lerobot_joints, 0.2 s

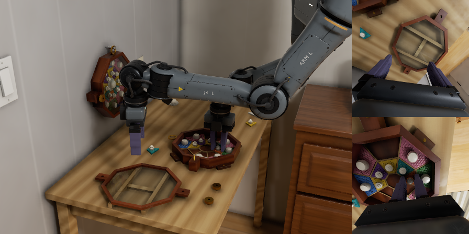R joints -11 7 -33 101 2 -89 -39, 303 -74 28, 0 0 -100, -94 33 0, 24. L joints 24 -6 -13 74 0 -99 15, 556 109 138, 0 0 -100, 0 100 0, 94. Torso joints 633. Base. Camera 423 1199 719, 2 -91 -42, -100 -2 0
{"right_j1.pos": -10.8, "right_j2.pos": 7.3, "right_j3.pos": -33.2, "right_j4.pos": 101.4, "right_j5.pos": 2.1, "right_j6.pos": -88.5, "right_j7.pos": -39.0, "right_grip.pos": 25, "left_j1.pos": 24.4, "left_j2.pos": -6.3, "left_j3.pos": -13.5, "left_j4.pos": 73.8, "left_j5.pos": -0.2, "left_j6.pos": -98.9, "left_j7.pos": 15.0, "left_grip.pos": 100, "t1.pos": 632.7, "forward.pos": 0.0, "left.pos": 0.0, "turn_left.pos": 0.0}

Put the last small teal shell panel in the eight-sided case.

{"right_j1.pos": -10.7, "right_j2.pos": 7.2, "right_j3.pos": -33.1, "right_j4.pos": 101.6, "right_j5.pos": 2.0, "right_j6.pos": -88.8, "right_j7.pos": -39.1, "right_grip.pos": 32, "left_j1.pos": 24.4, "left_j2.pos": -6.3, "left_j3.pos": -13.5, "left_j4.pos": 73.8, "left_j5.pos": -0.2, "left_j6.pos": -98.9, "left_j7.pos": 15.0, "left_grip.pos": 100, "t1.pos": 632.8, "forward.pos": -0.2, "left.pos": 0.2, "turn_left.pos": 0.0}
